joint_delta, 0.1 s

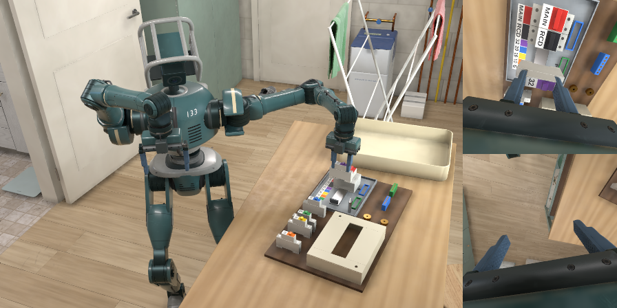R joints 136 1 -118 57 -39 97 -133, 485 -11 347, 0 0 -100, 0 100 0, 110. L joints 79 108 -70 101 96 -99 -41, 265 578 151, 0 -1 -100, 57 82 -1, 44. Torso joints 352. Base. Camera 1746 150 1173, -85 2 -53, 6 100 -5

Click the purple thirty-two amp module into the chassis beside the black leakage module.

R499500500499500500500500 L485530450501496561468489 B500500500
